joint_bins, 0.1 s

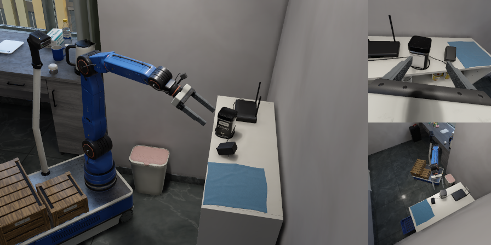R joints 75 -2 86 23 37 155, 521 -765 1146, 45 -77 -46, -87 -50 0, 107. Camera -439 -1791 2121, 51 63 -59, 80 -59 6

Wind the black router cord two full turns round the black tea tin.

125 128 129 125 127 131 218
